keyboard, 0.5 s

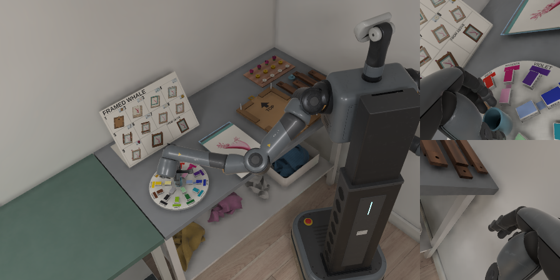R 626 1433 1423, -1 100 1, 28 -1 96, 96, tips 17 -13 122, 29 106 123, 6 107 125, -18 107 121. L -278 1399 1123, 0 100 -1, 11 -1 -99, 38, tips 16 -20 124, 26 -74 125, 6 -74 125, -13 -40 66. Base. Camera 2252, -7 72 69, 100 10 0

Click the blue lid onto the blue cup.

L> d40 r31 w46 q1 x13 thumb 0 -2 0 index 0 3 0 middle 0 2 0 ring 0 1 0
